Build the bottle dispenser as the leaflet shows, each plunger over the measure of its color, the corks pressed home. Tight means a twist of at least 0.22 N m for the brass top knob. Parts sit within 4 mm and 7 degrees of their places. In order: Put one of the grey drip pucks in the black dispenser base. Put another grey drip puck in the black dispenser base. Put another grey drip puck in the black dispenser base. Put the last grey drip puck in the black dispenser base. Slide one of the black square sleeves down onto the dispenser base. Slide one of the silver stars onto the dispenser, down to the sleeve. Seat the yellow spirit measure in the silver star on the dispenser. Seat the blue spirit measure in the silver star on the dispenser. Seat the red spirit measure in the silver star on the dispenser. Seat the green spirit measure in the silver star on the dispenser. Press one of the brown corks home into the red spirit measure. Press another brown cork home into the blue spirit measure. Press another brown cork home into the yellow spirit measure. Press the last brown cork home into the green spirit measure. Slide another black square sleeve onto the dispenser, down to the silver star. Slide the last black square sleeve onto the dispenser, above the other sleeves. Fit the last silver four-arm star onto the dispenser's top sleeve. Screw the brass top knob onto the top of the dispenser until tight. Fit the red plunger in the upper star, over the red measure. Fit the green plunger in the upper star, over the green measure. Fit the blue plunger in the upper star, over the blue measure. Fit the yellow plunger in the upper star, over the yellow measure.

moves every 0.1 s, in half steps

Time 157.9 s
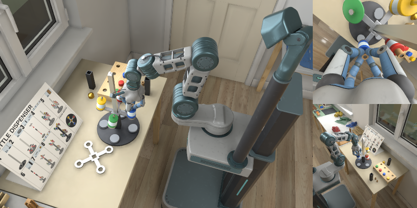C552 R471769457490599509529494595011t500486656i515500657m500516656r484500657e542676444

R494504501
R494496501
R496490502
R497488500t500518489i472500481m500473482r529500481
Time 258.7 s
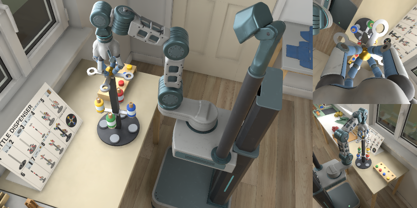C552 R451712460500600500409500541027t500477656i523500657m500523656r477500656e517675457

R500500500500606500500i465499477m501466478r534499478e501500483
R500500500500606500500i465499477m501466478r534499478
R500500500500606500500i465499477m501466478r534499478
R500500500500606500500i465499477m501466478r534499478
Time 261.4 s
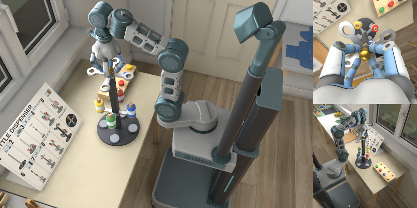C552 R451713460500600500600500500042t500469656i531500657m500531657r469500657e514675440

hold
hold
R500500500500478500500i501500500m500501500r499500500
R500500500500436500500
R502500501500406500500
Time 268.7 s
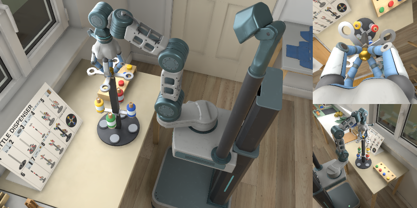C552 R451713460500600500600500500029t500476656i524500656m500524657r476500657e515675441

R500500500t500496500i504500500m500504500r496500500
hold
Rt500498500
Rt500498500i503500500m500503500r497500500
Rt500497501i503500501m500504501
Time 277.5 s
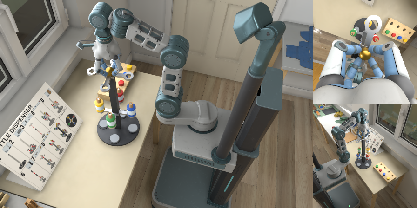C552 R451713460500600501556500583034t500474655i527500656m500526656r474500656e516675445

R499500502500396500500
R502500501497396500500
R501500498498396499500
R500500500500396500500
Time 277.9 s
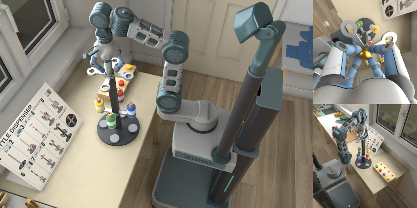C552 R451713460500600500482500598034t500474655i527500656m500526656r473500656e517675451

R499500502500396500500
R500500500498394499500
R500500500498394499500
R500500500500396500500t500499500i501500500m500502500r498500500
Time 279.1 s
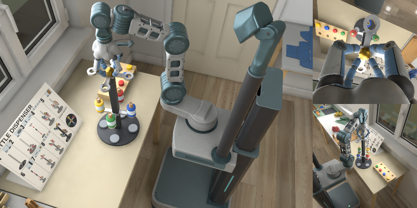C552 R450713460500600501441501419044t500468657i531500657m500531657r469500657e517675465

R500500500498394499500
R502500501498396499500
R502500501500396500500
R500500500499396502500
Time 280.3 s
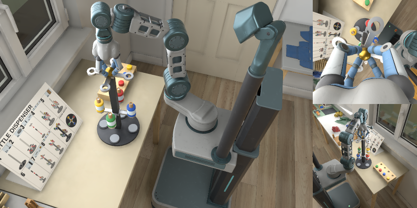C552 R451713460500600500578500437029t500476657i524500657m500524657r476500657e516675470

R500500500500602500500t500517491i473500485m500472485r526500486
R500500500500606500500t500520489i469500481m500469481r530500482
R500500500500606500500t500522488i466500479m500466479r533500480
R500500500500606500500t500523487i465500477m500464477r534500478
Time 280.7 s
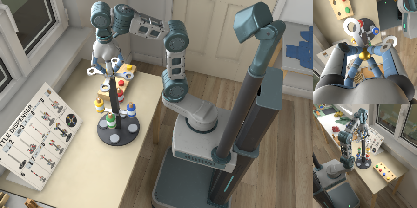C552 R451713460500600500512500401027t500477656i523500657m500523657r477500657e517675468

R498500499502604501500e501502493
R498500499502604501500
R500500500500606500500
R498500499500606500500
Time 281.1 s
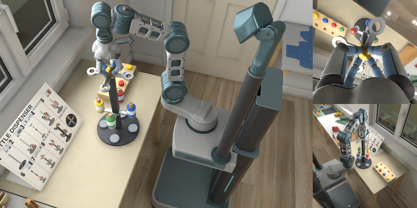C552 R451713460500600500439500421027t500477656i523500657m500523657r477500657e517675466

R498500499500606500500
R500500500500604500500
R498500499500604500500
R498500499500606500500
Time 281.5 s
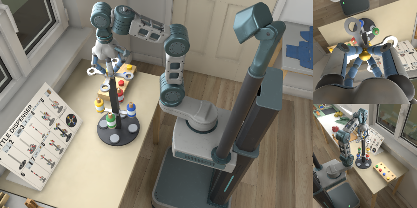C552 R451713460500600500403500477027t500477656i523500657m500523657r477500657e518675462

R500500500500606500500
R500500500500604500500
R500500500500604500500
R500500500500606500500
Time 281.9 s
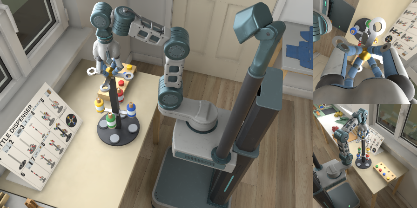C552 R451713460499600500420500560027t500477656i523500657m500523657r477500657e518675457

R500500500498606499500
R500500500498604499500
R500500500501604498500
R500500500501606498500
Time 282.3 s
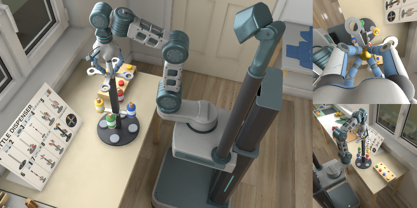C552 R451713460500600500484500599027t500477656i523500657m500523657r477500657e517675452

R500500500500606500500e498500483
R500500500500604500500
R500500500500604500500
R500500500500606500500
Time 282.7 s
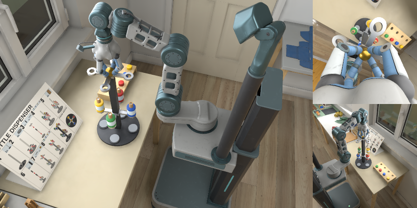C552 R451713460500600500558500581027t500477656i523500657m500523657r477500657e516675448

R500500500500606500500
R500500500500604500500
R500500500500604500500
R500500500500598500500
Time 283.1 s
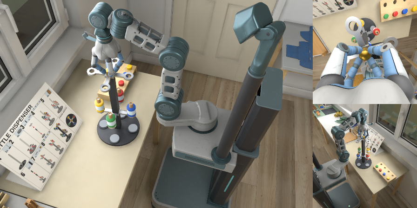C552 R451714460500600500596500527027t500477656i523500657m500523657r477500657e515675443

R500500500500562500500
R500500500502524501500
Rt500520489i468501480m501467479r531501481
Rt500515492i475501486m501474485r524501487
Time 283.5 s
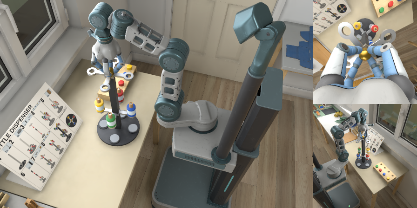C552 R451714460500600500600500499028t500477656i523500657m500523657r477500657e515675441

Ri475501486m501474485r524501487
Rt500508497i487500494m501486494r513500495
Rt500501500i499500500m500499500r501500500
Rt500498500i502500500m500502500r498500500
Rt500496500i504500500m500504500r496500500
Rt500494500i506500500m500506500r494500500
Rt500493500i507500500m500507500r493500500
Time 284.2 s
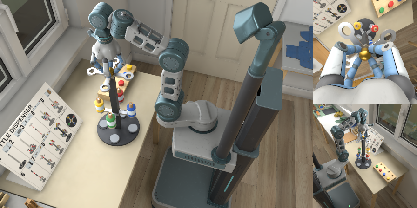C552 R450714460500600500600500499038t500471657i528500657m500529657r471500657e515675441

Rt500496500i505500500m500505500r495500500
Rm500502500r498500500
hold
hold
R501500498500476500500
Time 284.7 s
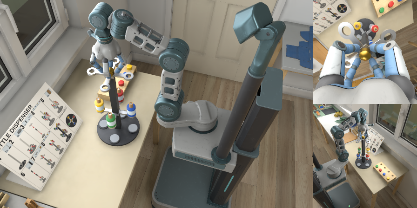C552 R450714460500600500600500501045t500468657i532500657m500532657r468500657e515675441

R501500498500436500500
R502498501500406500500
R500498503498396499500
R499500502498396499500
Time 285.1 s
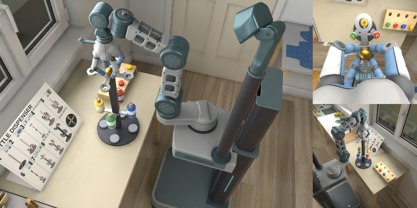C552 R451713460500600500577500563045t500468657i532500657m500532657r468500657e516675444

R500500500500396500500
R500500500500394500500
R500500500500394500500
R499500502500396500500e506500531
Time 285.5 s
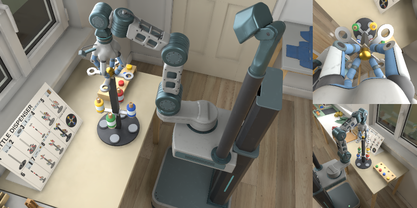C552 R450713460500600501511499599045t500468657i532500657m500532657r468500657e517675449

R500500500500396500500
R502500501498396499500
R500500500498396499500
R500500500498396499500
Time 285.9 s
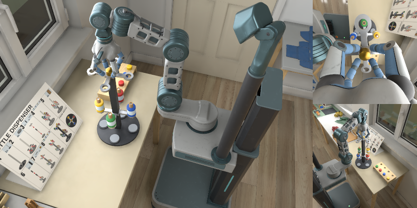C552 R451713460500600500438500579045t500468657i532500657m500532657r468500657e517675455

R500500500500396500500
R500500500500394500500
R500500500500394500500
R500500500498396499500
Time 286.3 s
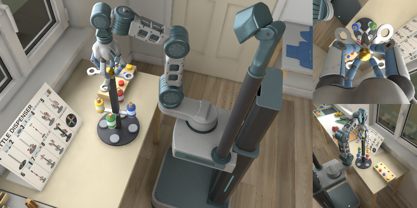C552 R451713460500600501401500513045t500468657i532500657m500532657r468500657e518675459

R500500500498396499500
R500500500500396500500
R500500500500396500500
R500500500500394500500
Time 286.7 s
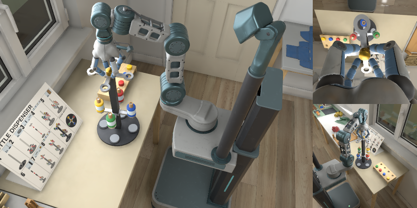C552 R451713460500600500415500448045t500468657i532500657m500532657r468500657e518675463

R499500502500394500500
R499500502500396500500
R502500501500396500500
R501500498500396500500
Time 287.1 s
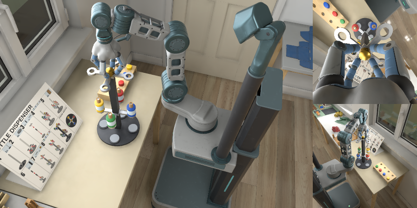C552 R451714460500600500476500403045t500468657i532500657m500532657r468500657e517675467

R500500500500396500500
R500500500500396500500
R500500500500394500500
R500498500500394500500t500510500i489500500m500490500r510500500
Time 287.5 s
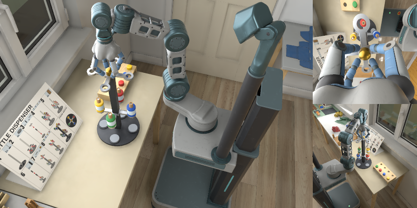C552 R451713460500600500559500419044t500469657i532500657m500532657r468500657e517675469

R500500500500396500500t500504498i492500497m500491497r509500497
R500500500500420500500t500502500i497500500m500496500r504500500
R500500500500460500500m500499500r504500500
Rt500508498i488500496m500488496r512500496
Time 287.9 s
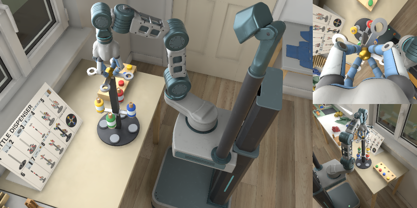C552 R451713460500600501589500455035t500472657i527500657m500526657r475500657e516675471

Rt500518493i473500487m500474487r526500487
Rt500524488i463500478m500465478r535500478
R500500503500500500500t500517491i472500484m500472484r527500483
Rt500514493i475500487m500476487r524500486
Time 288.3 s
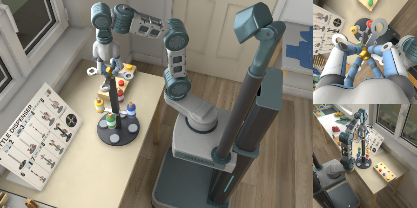C552 R451714460500600500589500455028t500476656i524500656m500523656r478500656e517675471

R502498501500524500500t500515493i474500486m500474486r525500485
R502498501500564500500t500517491i470500483m500471483r529500483
R500500500500594500500t500520490i467500480m500468480r532500480
R502500501500604500500t500521489i466500478m500466478r533500478
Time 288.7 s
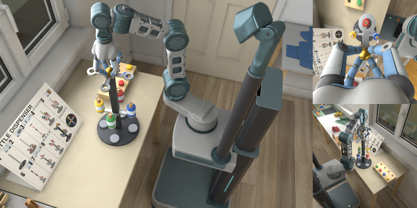C552 R450714460500600500557500418028t500477656i524500656m500523656r478500656e517675470

R502498501500606500500
R502498501500606500500
R502500501500606500500
R502500501502606501500
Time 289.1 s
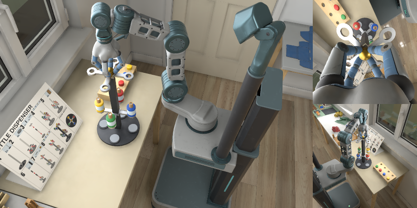C552 R450714460500600500482500402028t500477655i524500656m500523656r478500656e517675467

R503498500500604500500e501500493
R503498500500604500500
R503500500500604500500
R501500498500606500500
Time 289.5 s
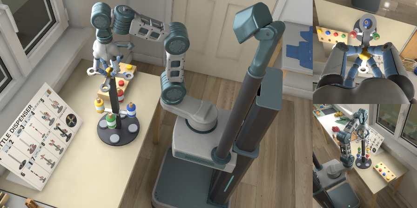C552 R450714460500600500419500442028t500477656i524500656m500523656r478500656e518675465

R501498498500606500500
R501500498500606500500
R501500498500604500500
R501500498500604500500
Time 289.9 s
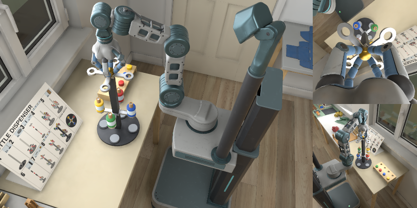C552 R451714460500600500401500516028t500477656i524500656m500523656r478500656e518675461

R501500498500604500500
R500500497500606500500
R500500497500606500500
R500500497500604500500
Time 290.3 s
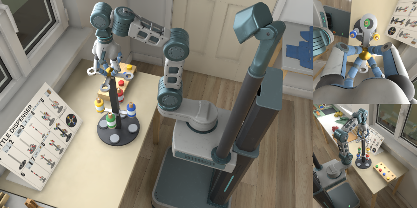C552 R451714460500600500441500581028t500477656i524500656m500523656r478500656e518675456

R500500497500604500500
R498500499500604500500
R498500499500604500500
R498500499500606500500
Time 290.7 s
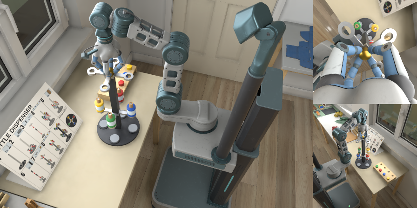C552 R451714460500600500513500599028t500477656i524500656m500523656r478500656e517675450

R498500499500606500500
R498500499500606500500e497498482
R498500499500606500500
R498500499500604500500
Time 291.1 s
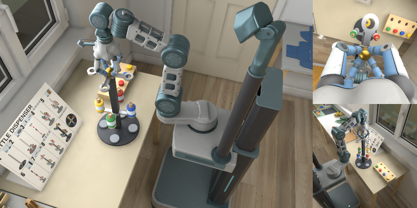C552 R451714460500600500579500561028t500476656i524500656m500523656r478500656e517675446

R498500499500606500500
R497500500500606500500
R499500502500584500500
R499500502501544498500i466501478m499467478r533501478
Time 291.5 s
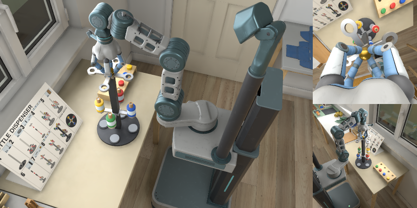C552 R451714460500600500600500502028t500476656i524500656m500523656r478500656e515675441

R500500500500500500500i466501479m499467479r533501479
Ri466501479m499467479r533501479
Ri466501478m499467478r533501478
Ri466501478m499467478r533501478
Ri466501478m499467478r533501478
Ri466501479m499467479r533501479
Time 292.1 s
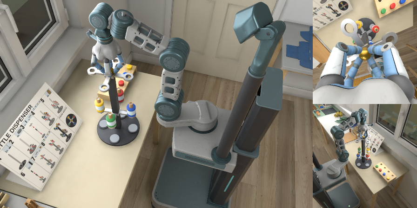C552 R451714460500600500600500506027t500476656i524500656m500523656r478500656e515675441

R499500502500506500500i466501479m499467479r533501479
R499500502500516500500i466501478m499467479r533501479
R499500502500516500500i466501478m499467478r533501478
Ri466501478m499467479r533501479
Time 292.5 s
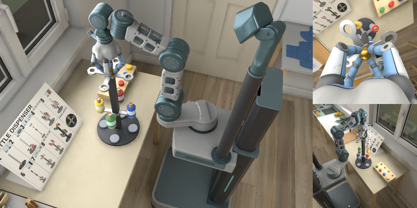C552 R451714460500600500600500500027t500476656i524500656m500523656r478500656e515675441

Ri466502479m499467479r533502479
Ri466502479m499467479r533502479
Ri466502478m499467478r533502478
Rt500515493i475501486m499476486r524501486
Rt500504498i492500497m500493497r507500497
Rt500499500i501500500m500501500r499500500
Rt500497500i503500500m500503500r497500500
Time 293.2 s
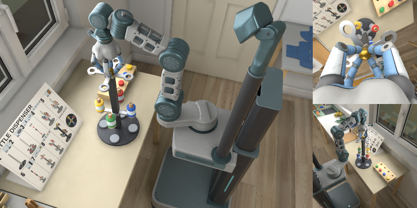C552 R451714460500600500600500499031t500475656i525500656m500525656r475500657e515675441

Rt500495500i506500500m500506500r494500500
Rt500492501i508500500m500508500r492500500
R500500500500502500500i506500501m500508501r492500501
Rt500496501m500505501r495500501
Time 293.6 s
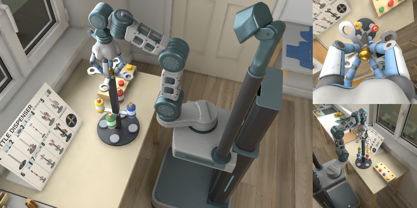C552 R451714460500600500600500497046t500467657i532500657m500532657r468500657e515675441

Rt500499501m500502501
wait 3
Rt500493500i507500500m500507500r493500500
Rt500486500i514500500m500514500r486500500
hold
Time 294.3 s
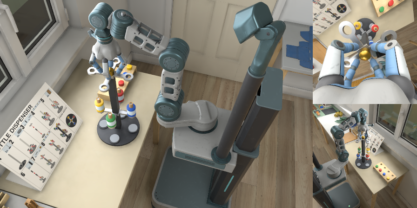C552 R451714460500600500600500497059t500461658i538500657m500539658r462500658e515675441

hold
Rt500497500i504500500
hold
R500500500500498500500
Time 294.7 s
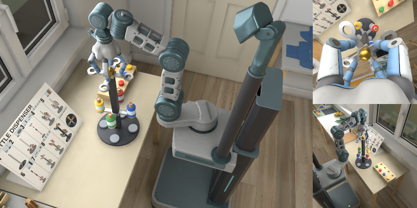C552 R451714460500600500600500497076t500453658i547500657m500547658r453500658e515675441

R500500500500490500500
R502500501500480500500
R502500501500470500500
R500500500500466500500
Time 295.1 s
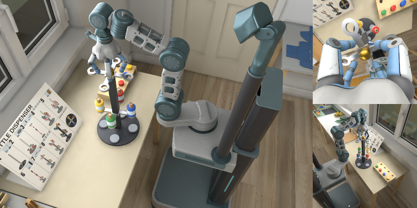C552 R451714460500600500599500514076t500453658i547500657m500548658r453500658e515675442

R500500500500464500500
R500500500498462499500
R500500500498462499500
R500500500500462500500
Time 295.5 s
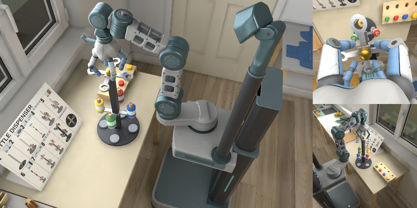C552 R451714460500600500591500541076t500453658i547500657m500548658r453500658e515675443

R500500500500462500500
R500500500499464502500
R500500500499466502500
R500500500500468500500
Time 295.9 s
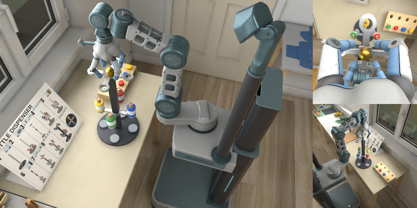C552 R451714460500600499577501564076t500453658i547500657m500548658r453500658e516675445

R500504500500476500500
R500510500500484500500
R500520500500492500500
R500524500500496500500
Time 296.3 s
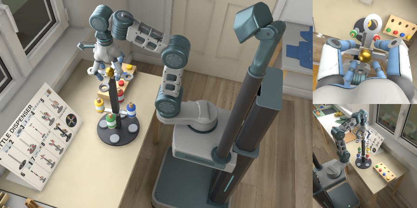C552 R451717460500600500570500572076t500453658i547500657m500548658r453500658e517675445

R500518500500490500500
R500506500500484500500
R500500500500480500500
R500500500500480500500
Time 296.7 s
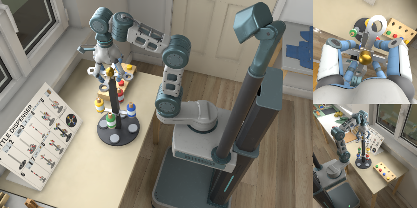C552 R450718460500600500561500579076t500453658i547500657m500548658r453500658e518675446

R500500500500480500500
R500500500500480500500
hold
hold
